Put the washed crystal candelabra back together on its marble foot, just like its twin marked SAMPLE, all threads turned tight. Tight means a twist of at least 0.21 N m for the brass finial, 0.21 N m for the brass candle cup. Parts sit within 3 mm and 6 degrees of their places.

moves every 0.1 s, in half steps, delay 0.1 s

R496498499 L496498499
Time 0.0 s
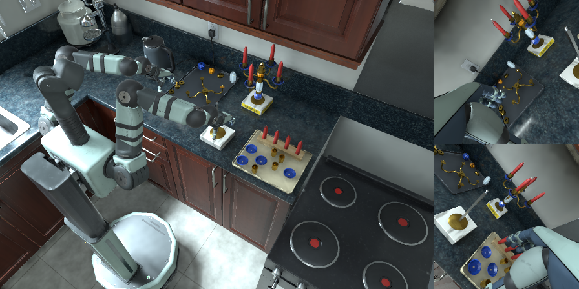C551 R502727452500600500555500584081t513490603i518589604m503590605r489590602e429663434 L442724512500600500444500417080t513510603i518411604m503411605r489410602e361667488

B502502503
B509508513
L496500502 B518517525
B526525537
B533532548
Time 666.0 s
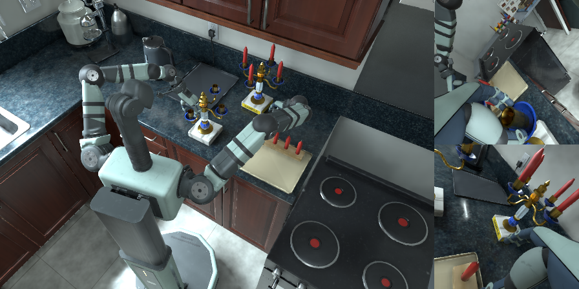C551 R563754495474597497488500599074t512496604i520583605m505583605r492534555e538690421 L469741489500600500413500550037t512486604i520436605m505436605r492466555e383678474

L496500497500518500500
hold
hold
hold
Lt500499500i500502500m500501500
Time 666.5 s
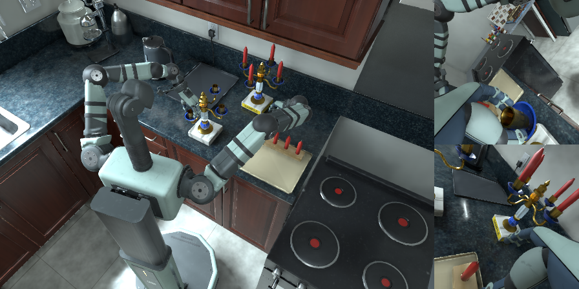C551 R563754495474597497488500599074t512496604i520583605m505583605r492534555e538690421 L469741489500600500419500559037t512486604i520436605m505436605r492466555e386678475

Lt500495500i500505500m500505500
Lt500492500i500508500m500508500
Lt500490500i500510500m500510500
L495498498500502500500t500494500i500505500m500505500
L495498498500512500500t501500500i500501500m500500499
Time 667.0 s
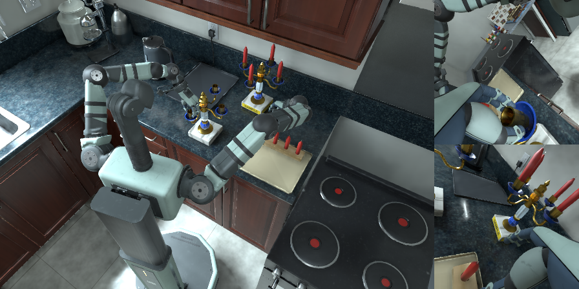C551 R563754495474597497488500599074t512496604i520583605m505583605r492534555e538690421 L469741489500600500419500559024t512480605i520443606m505444606r492466555e386679475

L497500499500520500500t502488497i499506498m500506498r500500499
L497500499500526500500t503475491i498513496m500512495r500500497
L497498499500526500500t503467486i497517494m499516493
L497498499500528500500t503469486
L499498498502528499500t502468486i497519494m500517493r500500498
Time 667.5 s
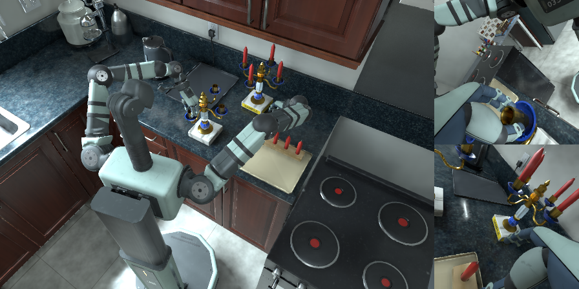C551 R563754495474597497488500599074t512496604i520583605m505583605r492534555e538690421 L469741489500600499432500574020t514477604i520444605m504445605r492466553e390679475

L499498498502526499500i498519493r500500498
L498498496500526500500r500500498
L496500497500528500500t497469486m500515493r500500498
L495498496500526500500t495470487i496517494m499513494r500500498
L494498496500520500500t493472489i496516495m500511495r500499498
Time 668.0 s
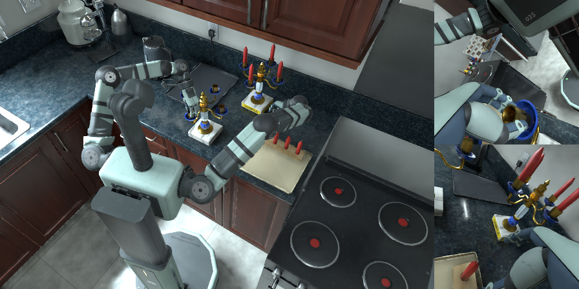C551 R563754495474597497488500599074t512496604i520583605m505583605r492534555e538690421 L469741489500600500452500588019t520478604i521445605m505447605r492466550e396681476

L494498496500514500500t492473489i497515495m500510495r500499498
L496498497500512500500t491474490
L495498496500510500500t490475490r500499499
L495498496500510500500t489475490m501509496
L495498496500510500500t489475490
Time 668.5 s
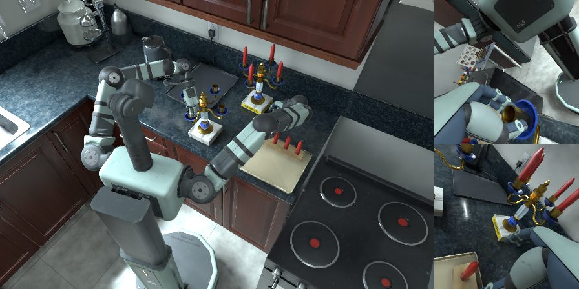C551 R563754495474597497488500599074t512496604i520583605m505583605r492534555e538690421 L469741489500600500462500592019t519478604i519444606m504447605r492464547e399682476

L496498497500498500500t488475490i499515495
hold
hold
hold
Lt489475490
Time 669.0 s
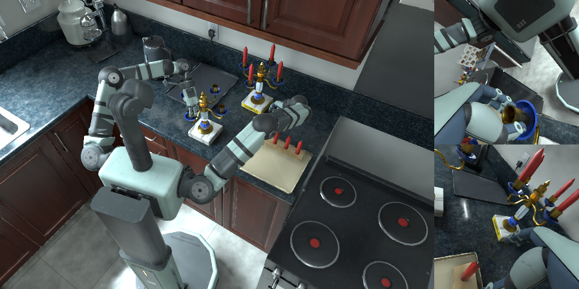C551 R563754495474597497488500599074t512496604i520583605m505583605r492534555e538690421 L469741489500600500461500592020t516478604i520444606m504447605r492464547e399682476

L496500497500498500500t496485496i499509498m501506498
L496500497500490500500t499497500i500502500m500501500
L494498496500486500500t507501500i500499500m499499500
Lt506501500m499498500
Lt505500500i499499500
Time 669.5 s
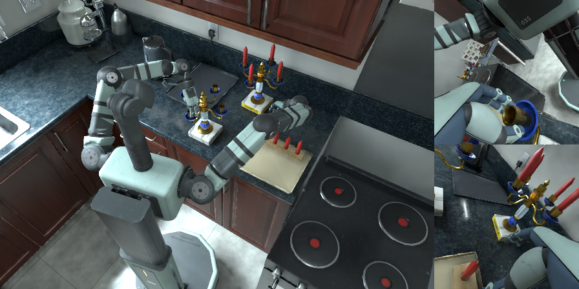C551 R563754495474597497488500599074t512496604i520583605m505583605r492534555e538690421 L469741489501600500455501589023t513480605i521443606m504446605r492464547e397681476

Lt503500500i500499500m500498500
Lt501503500i500495500m500496500
Lt499506500i500493500m501491500r500501503
Lt498506500r500502505
Lt497503500m501495500r500502506
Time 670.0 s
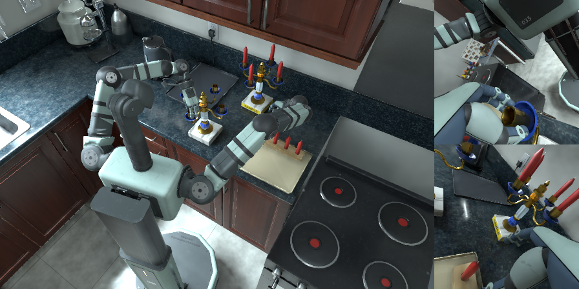C551 R563754495474597497488500599074t512496604i520583605m505583605r492534555e538690421 L469741489500600500455500589034t516485605i521437606m504439605r492465549e397681476

Lr500501505
R496504497t500503500i500497500m500498500 L496496497i499499499m501499500
R495522496t500507500i500494500m500494500 L496484497t499503500i499497499m500496500r500500502
R495538496t500509500i500491500m500491500 L497466499m500497500
R494542496t500510500i500490500m500489500 L497446499i500498500
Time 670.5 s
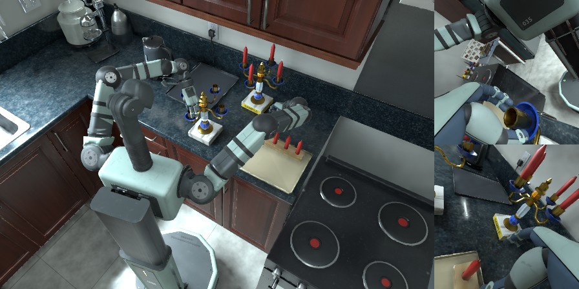C551 R563757495474597497488500599065t513501605i520578605m505579605r492534555e538691422 L469739489500600500455500589042t513488605i520434605m505433605r492466555e397681476

R495534498t500511500i500489500m500489500 L493444486500498500500
R496518497t500503500i500499500m500499500 L483464457
Ri500499500m500499500 L472490431
Rt500501500i500498500m500497500 L469508422
Rt500501500i500499500m500499500 L473514429
